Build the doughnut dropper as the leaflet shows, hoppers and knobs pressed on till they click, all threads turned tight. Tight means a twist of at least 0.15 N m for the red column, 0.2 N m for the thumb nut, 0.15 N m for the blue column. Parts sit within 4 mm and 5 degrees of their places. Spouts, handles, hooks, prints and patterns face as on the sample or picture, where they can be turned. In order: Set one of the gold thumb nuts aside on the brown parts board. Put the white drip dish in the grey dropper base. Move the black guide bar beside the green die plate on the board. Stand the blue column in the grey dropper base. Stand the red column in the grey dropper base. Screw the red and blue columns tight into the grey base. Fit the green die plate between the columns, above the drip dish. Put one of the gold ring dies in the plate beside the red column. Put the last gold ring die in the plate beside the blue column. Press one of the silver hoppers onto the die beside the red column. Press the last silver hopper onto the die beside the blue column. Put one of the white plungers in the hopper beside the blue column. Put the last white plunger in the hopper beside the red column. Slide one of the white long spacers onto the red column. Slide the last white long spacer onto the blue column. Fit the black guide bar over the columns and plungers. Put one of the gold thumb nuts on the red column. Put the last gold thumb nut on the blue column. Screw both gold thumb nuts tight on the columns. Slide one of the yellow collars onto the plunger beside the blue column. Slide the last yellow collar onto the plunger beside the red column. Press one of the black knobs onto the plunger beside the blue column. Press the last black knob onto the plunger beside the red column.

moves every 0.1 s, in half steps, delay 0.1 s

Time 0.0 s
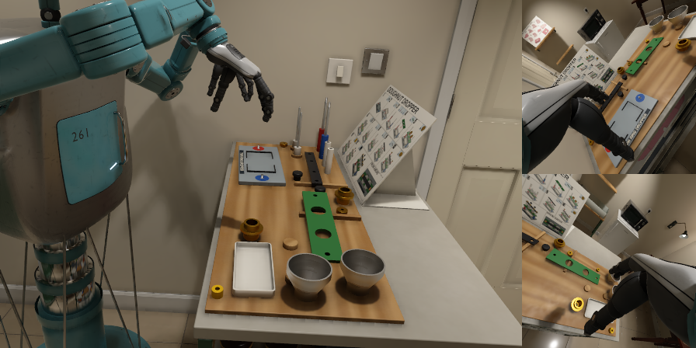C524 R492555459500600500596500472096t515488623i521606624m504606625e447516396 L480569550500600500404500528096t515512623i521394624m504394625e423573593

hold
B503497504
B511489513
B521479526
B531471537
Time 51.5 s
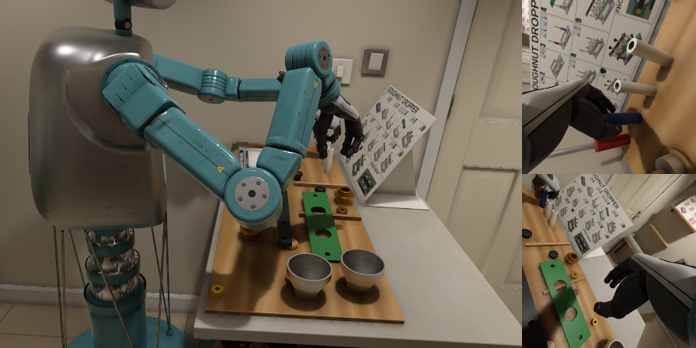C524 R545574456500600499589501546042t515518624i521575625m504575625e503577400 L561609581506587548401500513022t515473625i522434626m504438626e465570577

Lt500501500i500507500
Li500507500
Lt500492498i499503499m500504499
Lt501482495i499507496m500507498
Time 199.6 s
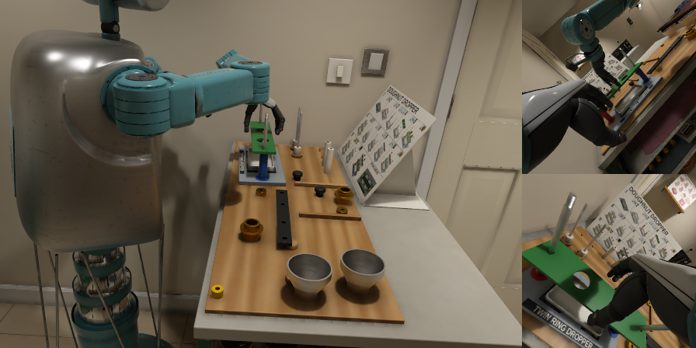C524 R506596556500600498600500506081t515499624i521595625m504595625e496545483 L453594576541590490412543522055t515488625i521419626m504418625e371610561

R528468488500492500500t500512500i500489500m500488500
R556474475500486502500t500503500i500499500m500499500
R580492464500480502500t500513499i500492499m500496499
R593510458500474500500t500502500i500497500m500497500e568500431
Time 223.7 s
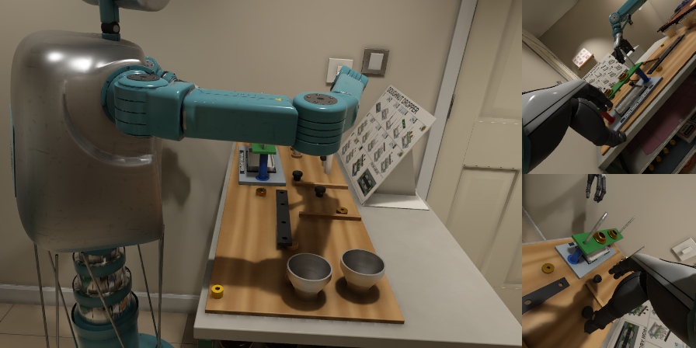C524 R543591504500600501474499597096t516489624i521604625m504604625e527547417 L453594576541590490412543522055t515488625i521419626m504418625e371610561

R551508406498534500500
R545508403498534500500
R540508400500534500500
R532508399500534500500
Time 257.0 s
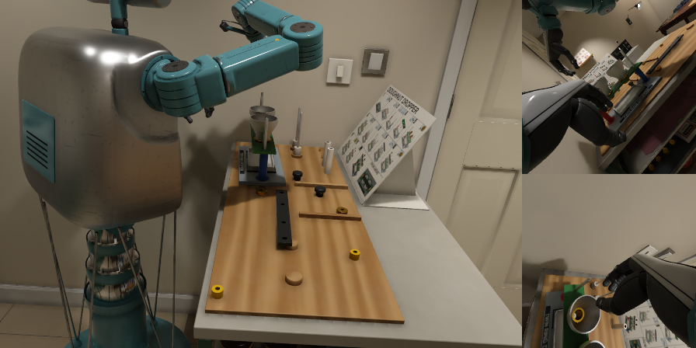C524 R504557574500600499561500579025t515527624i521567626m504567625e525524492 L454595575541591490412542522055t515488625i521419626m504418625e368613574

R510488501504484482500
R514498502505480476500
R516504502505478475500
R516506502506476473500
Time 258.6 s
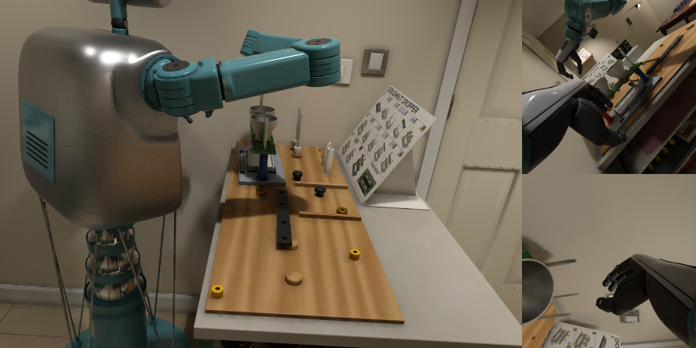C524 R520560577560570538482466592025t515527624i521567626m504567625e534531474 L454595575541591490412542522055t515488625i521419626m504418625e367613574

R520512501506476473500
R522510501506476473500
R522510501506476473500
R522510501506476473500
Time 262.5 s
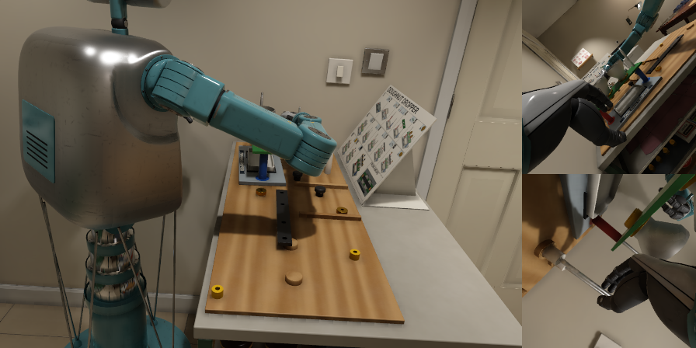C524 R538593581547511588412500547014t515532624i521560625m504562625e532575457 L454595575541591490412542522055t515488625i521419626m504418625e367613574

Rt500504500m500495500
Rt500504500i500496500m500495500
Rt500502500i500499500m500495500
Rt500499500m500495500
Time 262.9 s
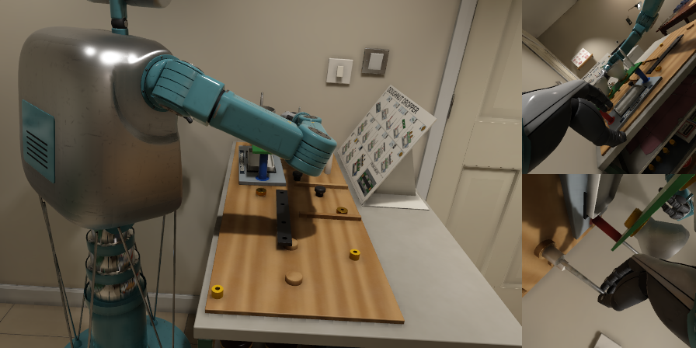C524 R538593581547511588412500547007t515535624i521556626m504558625e532575457 L454595575541591490412542522055t515488625i521419626m504418625e367613574

Rm500495500
Rt500504499i500496499m500500499
Rt501511497i500494498m500500499
Rt501515495i499492497m500499498
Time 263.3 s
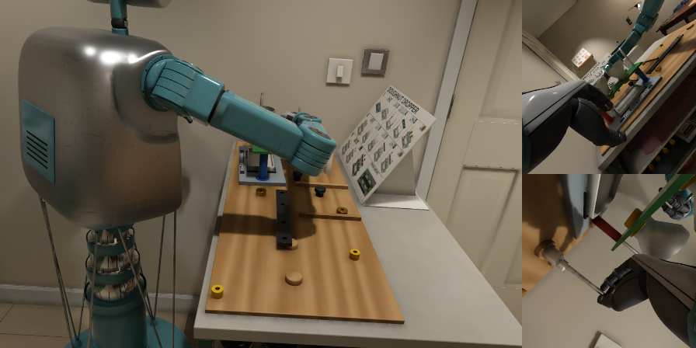C524 R538593581547511588412500547006t515533625i521555626m504554626e532575457 L454595575541591490412542522055t515488625i521419626m504418625e367613574

R500498500i499492497
R500488502t501512496m500496498
R500470502t501511497i499491497
R500442500
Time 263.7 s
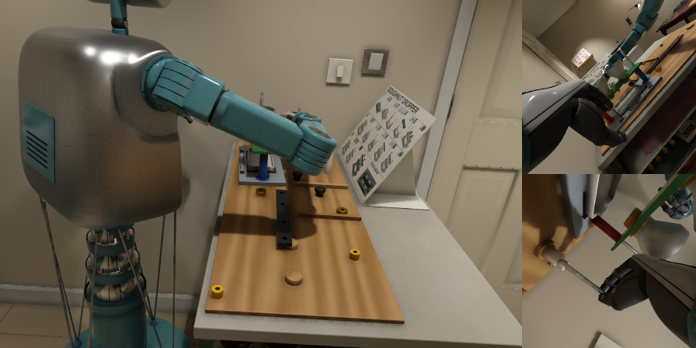C524 R538591581547511588412500547003t515537624i521555626m504555625e532572457 L454595575541591490412542522055t515488625i521419626m504418625e367613574

R500420498
R500406498
R500400498
R497400495
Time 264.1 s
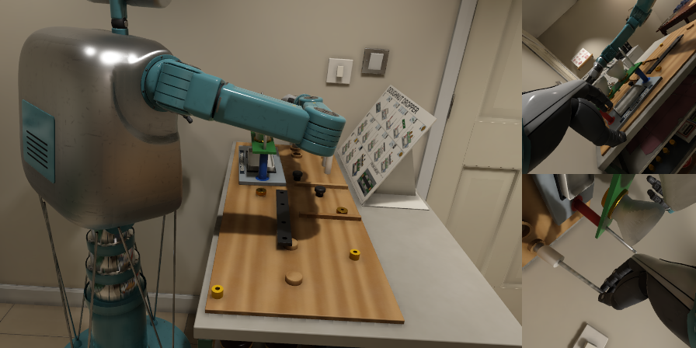C524 R538574581547511588412500547003t515537624i521554626m504555625e537556456 L454594575541591490412542522055t515488625i521419626m504418625e367613574

R490402486
R477406473502498500500
R467412459502496500500
R455428443500488500500
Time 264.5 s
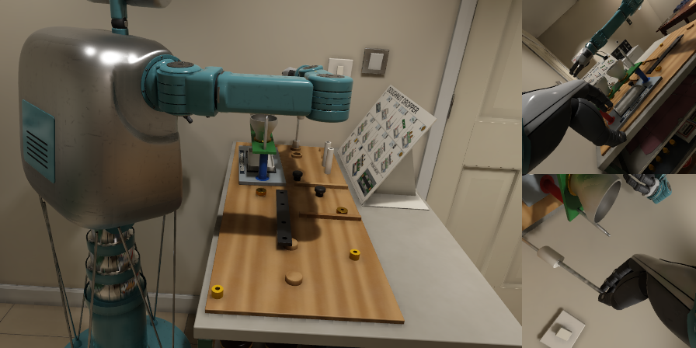C524 R536555577546511588412499547003t515537624i521554626m504555625e537542453 L454595575541591490412542522055t515488625i521419626m504418625e367613574

R447442430500482500500
R440458421500482500500
R434472418500482500500
R432480418500482500500
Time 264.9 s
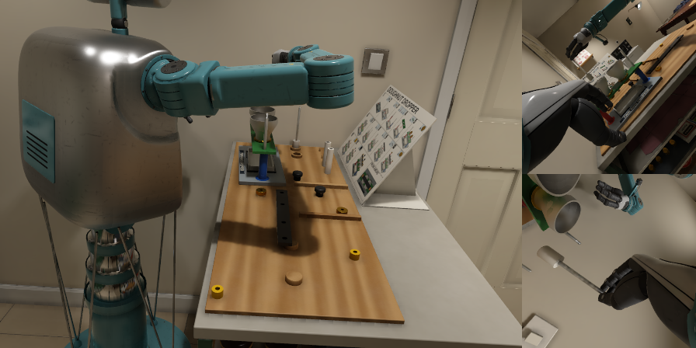C524 R523542561536511593407499536003t515537624i521554626m504555625e532533435 L454595575541591489412542522055t515488625i521419626m504418625e367613574

R434484418500482498500
R441496427500484498500
R452512441500488500500
R472524466500492500500
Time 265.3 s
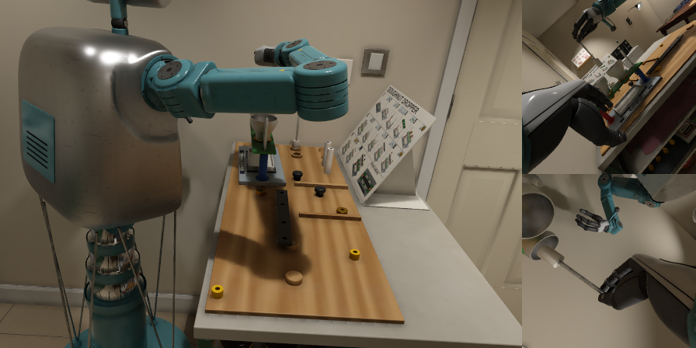C524 R509540545525510596403500525003t515537624i521554626m504555625e527537421 L454594575541591489412542522055t515488625i521419626m504418625e367613574

R490526486
R498518498
hold
hold
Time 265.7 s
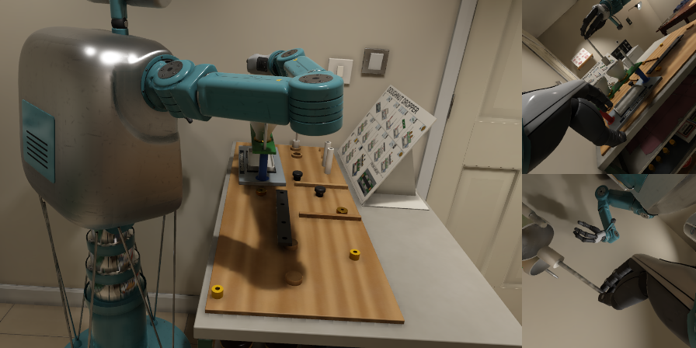C524 R507545542523510597403500523003t515537624i521554626m504555625e526539419 L454595575541591490412542522055t515488625i521419626m504418625e367613574

hold
hold
hold
hold
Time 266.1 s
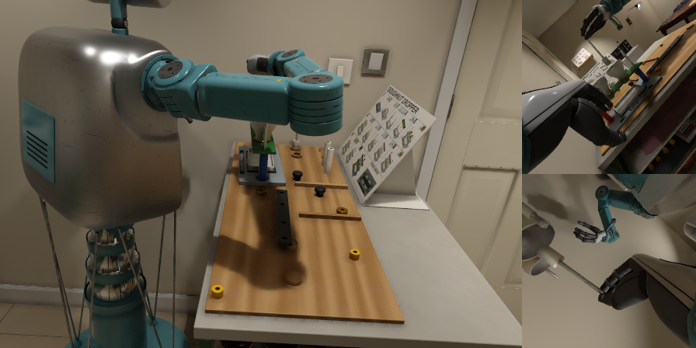C524 R507545542523510597403500523003t515537624i521554626m504555625e526539419 L454595575541591490412542522055t515488625i521419626m504418625e367613574

R499506496
R495512491
R495526491
R497536495500500498500
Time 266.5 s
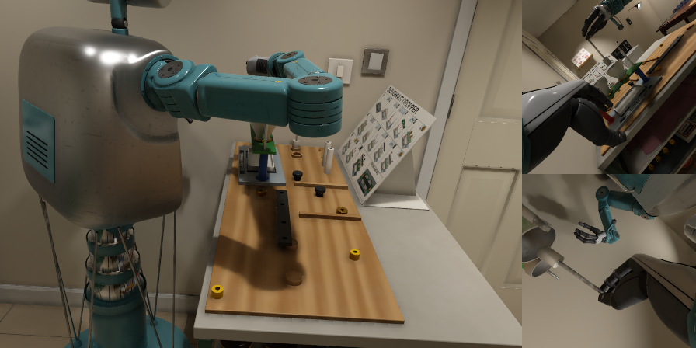C524 R506546541523510597403500523003t515537624i521554626m504555625e526540418 L454595575541591490412542522055t515488625i521419626m504418625e367613574

R498540498
R500540500
R500532500
R500522500498500500500
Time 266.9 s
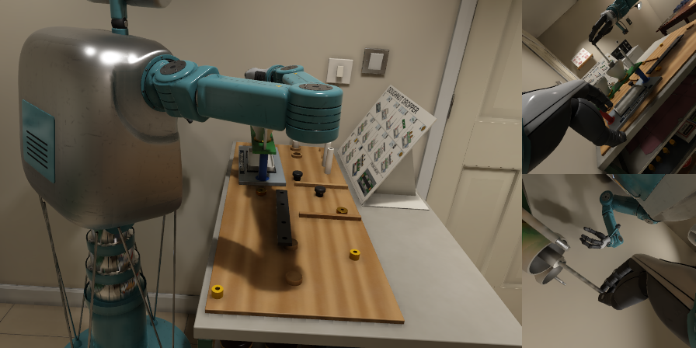C524 R506554540523510597403500523003t515537624i521554626m504555625e525543417 L454595575541591490412542522055t515488625i521419626m504418625e367613574

R500512500
hold
Rt500511496i500491496m500497499
hold
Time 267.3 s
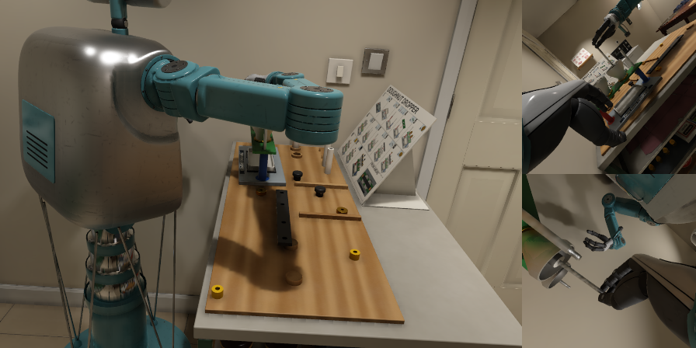C524 R506557540523511597403501523003t515537624i521554626m504555625e526544418 L454594575541591490412542522055t515488625i521419626m504418625e367613574

hold
R500502500
R500506500
R500510500
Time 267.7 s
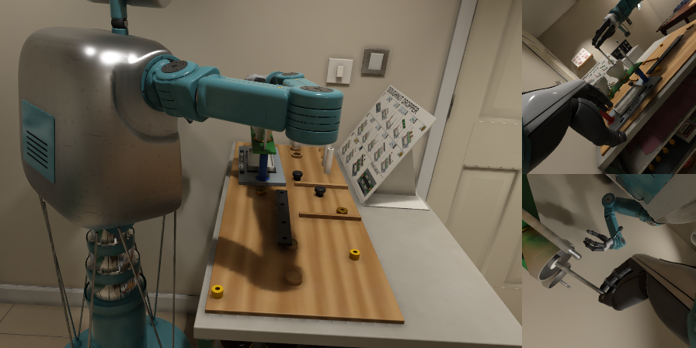C524 R506557540523511597403501523003t514536624i521553625m504555625e526544418 L454595575541591490412542522055t515488625i521419626m504418625e367613574

R500512500
R500512502
R500510502
R500510500
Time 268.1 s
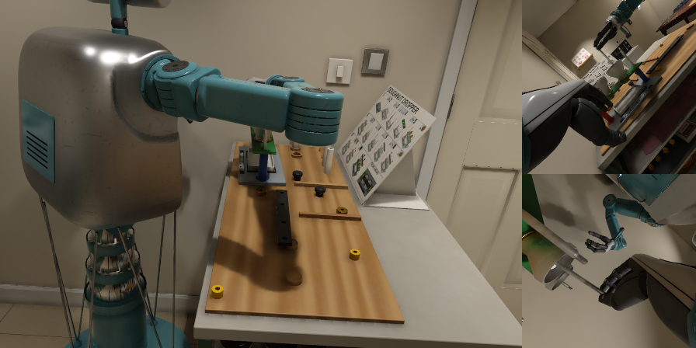C524 R506560540523511597403501523003t514536624i521553625m504555625e526544418 L454595575541591490412542522055t515488625i521419626m504418625e367613574

R500510500
R500512500
R502510502
R502512502
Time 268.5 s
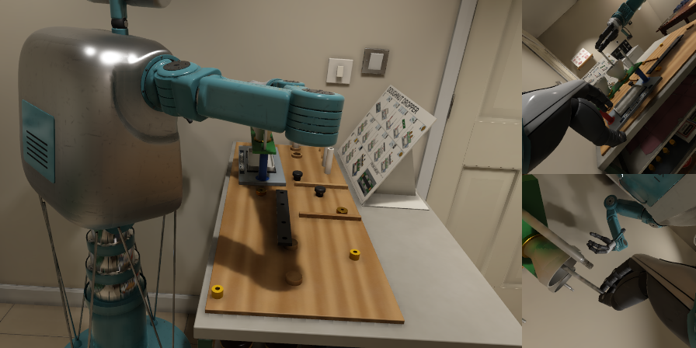C524 R506562540523510597403501523003t514536624i521554625m504555625e526545418 L454594575541591490412542522055t515488625i521419626m504418625e367613574

R500498498t503511497
hold
hold
hold
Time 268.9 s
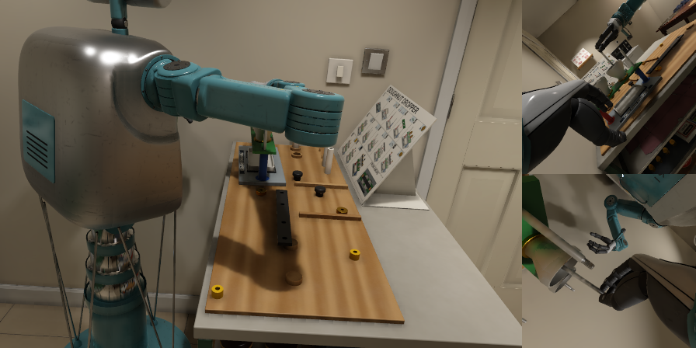C524 R506562540523511597403501523003t514536624i521553625m504555625e526545418 L454595575541591490412542522055t515488625i521419626m504418625e367613574

hold
hold
R500494500
R500488500
Rt504512496
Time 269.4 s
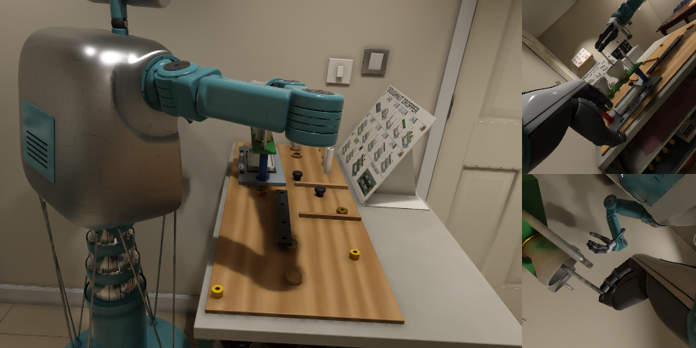C524 R506561540523511597403501523003t514536624i521553625m504555625e526545418 L454594575541591490412542522055t515488625i521419626m504418625e367613574

hold
hold
hold
hold
hold
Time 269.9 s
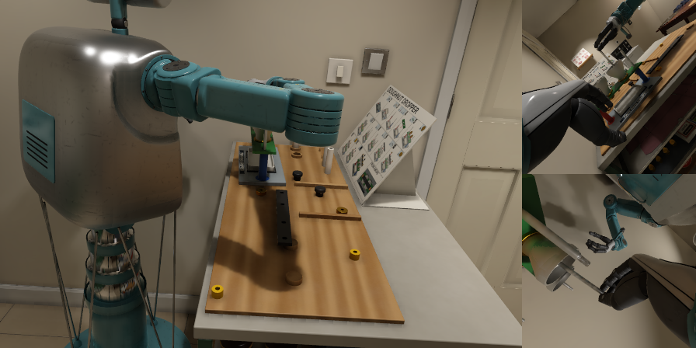C524 R506560540523511597403501523003t514536624i521553625m504555625e526545418 L454595575541591490412542522055t515488625i521419626m504418625e367613574

hold
R500498502502500502500
R499498504501500504500
R501498506501500506500
hold
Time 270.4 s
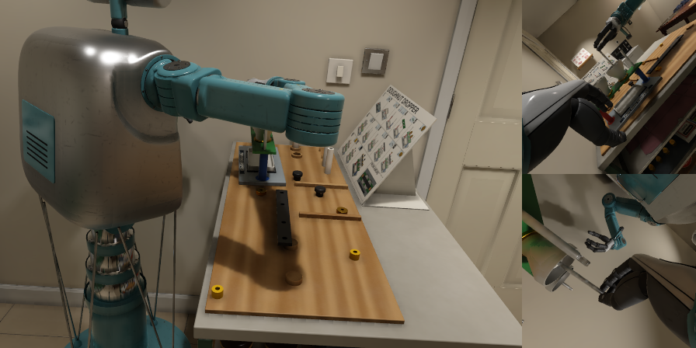C524 R506560541522511597403498523003t514536624i521553625m504555625e526545418 L454595575541591490412542522055t515488625i521419626m504418625e367613574

R500498502502500502500
hold
Rm501496498
hold
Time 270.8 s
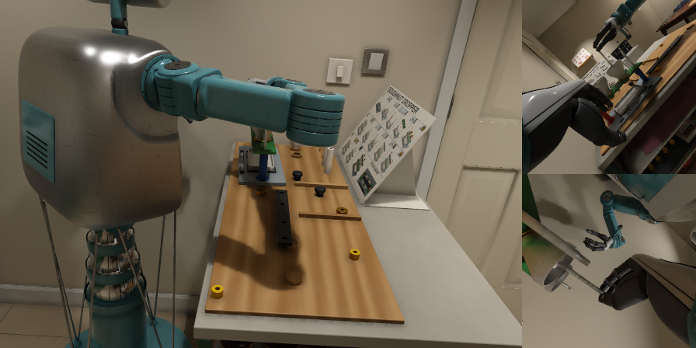C524 R506560541522510597403496523003t514536624i521553625m504555625e526545419 L454595575541591490412542522055t515488625i521419626m504418625e367613574

hold
R500500500
hold
hold
hold
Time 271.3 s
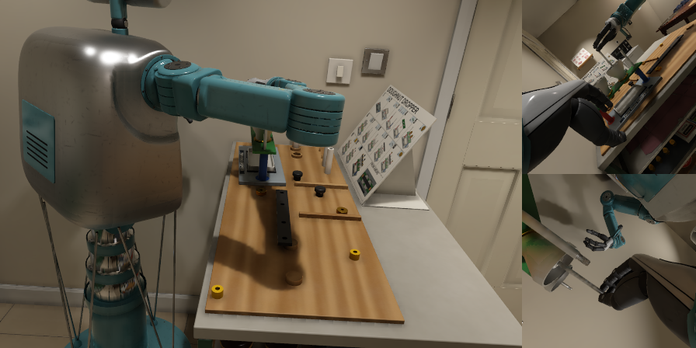C524 R506560541522510597403496523003t515536624i521553625m505555625e526545419 L454595575541591490412542522055t515488625i521419626m504418625e367613574

R502502500t504512496
R502504500
R500508500
R500510500498500498500
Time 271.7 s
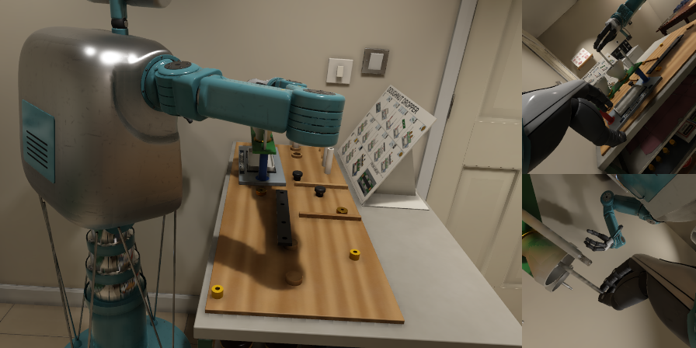C524 R506560541522510597403496523003t515536624i522553625m505555625e526545419 L454595575541591490412542522055t515488625i521419626m504418625e367613574

R500512500
R500510500500500500500
R500512500
R500510500
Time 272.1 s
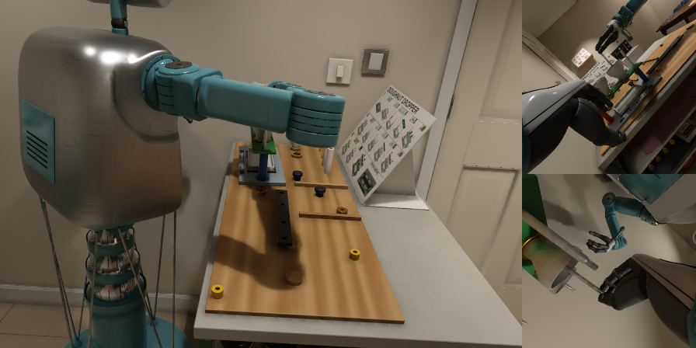C524 R506563541522511597403497523003t515536624i522553625m505555625e527546419 L454595575541591490412542522055t515488625i521419626m504418625e367613574

R500510502
R500512502
R500512500
R500510500
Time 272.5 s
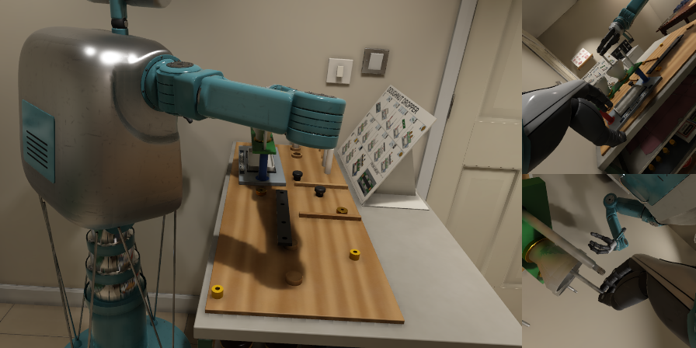C524 R506565541522510597403497523003t515536624i522553625m505555625e527547420 L454595575541591490412542522055t515488625i521419626m504418625e367613574

R500510500
R500512500
R500512500t505512496
R500510500
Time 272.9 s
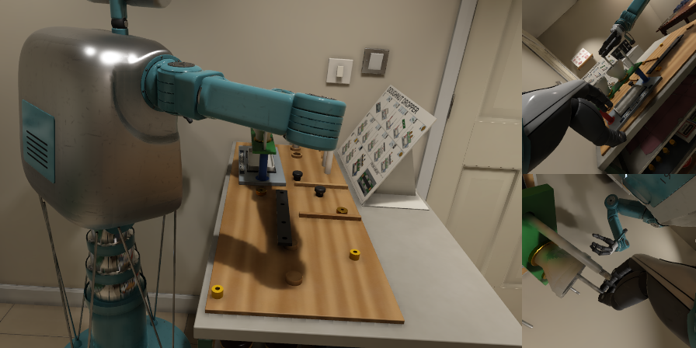C524 R506568541522511597403497523003t515536624i522553625m505555625e527547420 L454595575541591490412542522055t515488625i521419626m504418625e367613574

R500510500
R498512500
R498512500
R500510500
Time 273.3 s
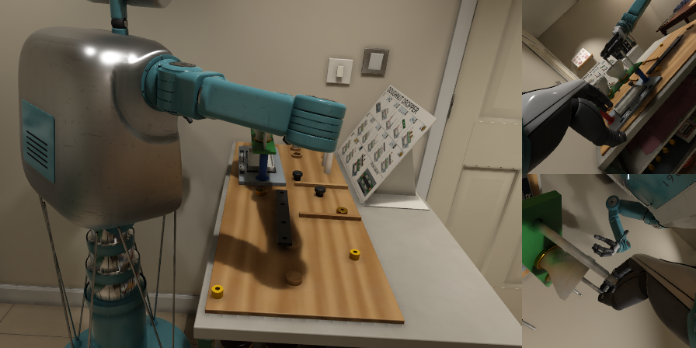C524 R506570541522510597403497523003t515536624i522553625m505555625e527549420 L454594575541591490412542522055t515488625i521419626m504418625e367613574

R500506500
R500498500
hold
hold
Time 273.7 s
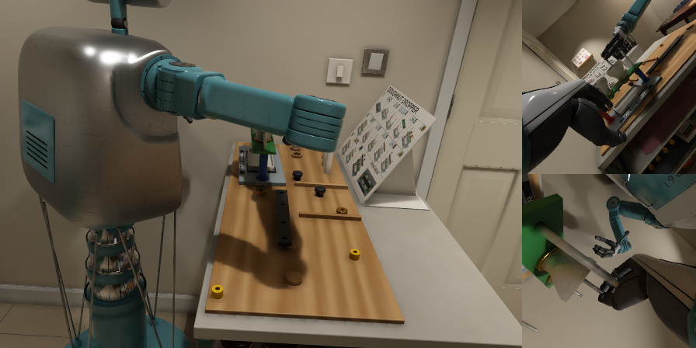C524 R506571542522511597403497523003t515536624i522553625m505555625e527548421 L454595575541591490412542522055t515488625i521419626m504418625e367613574

hold
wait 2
Rt503507498i499496498m500498499
R502498500t500501500i500499500m500499500
Rt500499500i500501500m500501500
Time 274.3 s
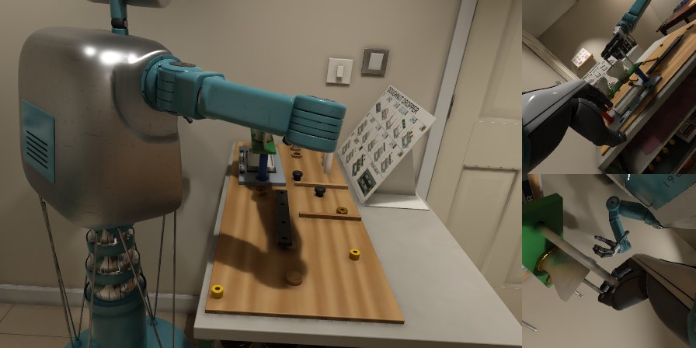C524 R506571541522511597403497523004t515536624i521554625m505555625e527548420 L454594575541591490412542522055t515488625i521419626m504418625e367613574

Rt500498500i500502500m500502500
Rt500498500i500502500m500503500
R500498500t500498500i500503500m500503500
Rt500493500i500508500m500507500
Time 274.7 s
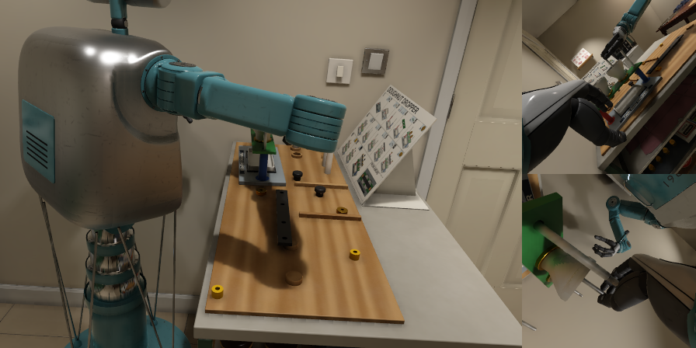C524 R506570542522511597403497523008t515534625i521556625m505557625e527548420 L454594575541591490412542522055t515488625i521419626m504418625e367613574

Rt500493500
Rt500493499i500506500
Rt500499500
R500498500t500499500i500503500m500503500
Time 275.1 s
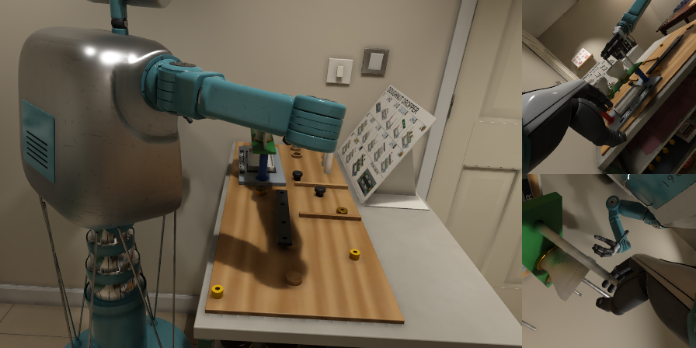C524 R506570542522511597403497523022t515526624i521564625m505564625e527548420 L454594575541591490412542522055t515488625i521419626m504418625e367613574

R500488498i500503500
R501474496
R504450501
R511434512
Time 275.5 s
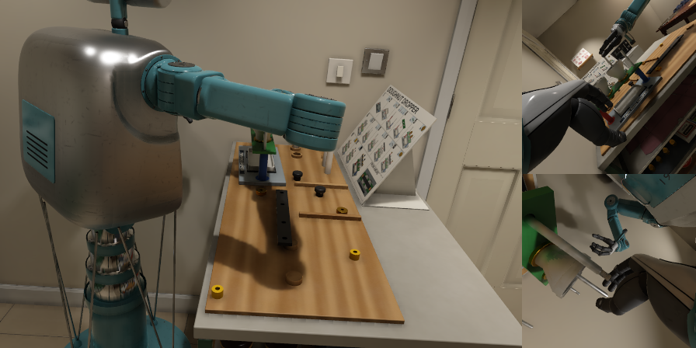C524 R506566541522511597403497523025t515527624i522566625m505566625e527548420 L454594575541591490412542522055t515488625i521419626m504418625e367613574

R525442542500506500500
R539464570500512500500
R549484585500514498500
R550498590500512498500
